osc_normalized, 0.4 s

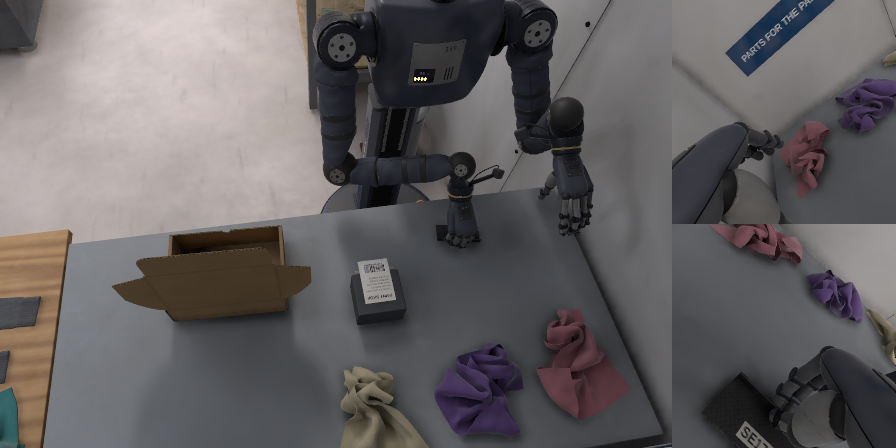R 394 77 22, 0 0 -100, 100 2 0, 0, tips 16 41 124, 21 55 125, 4 52 125, -13 49 122, -28 50 110. L 470 220 252, 26 0 -97, -97 0 -26, 96, tips 15 12 123, 21 -106 124, 4 -106 125, -13 -107 122, -28 -104 102. Base. Camera 956 -385 1196, -48 10 -87, 15 99 3

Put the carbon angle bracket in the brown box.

[0.024, -0.156, 0.306, 0.000, 0.000, 0.000, 1.00, 0.000, 0.000, 0.000, 0.000, 0.000, 0.000, 0.000, 0.000, 0.000, 0.000, 0.000, 0.000, 0.000, 0.000, 0.000, 0.000, 0.000, 0.000, 0.000, 0.000, 0.000, -1.00, 0.000, 0.000, 0.000, 0.000, 0.000, 0.000, 0.000, 0.000, 0.000, 0.000, 0.000, 0.000, 0.000, 0.000, 0.000, 0.000, 0.000, 0.000]
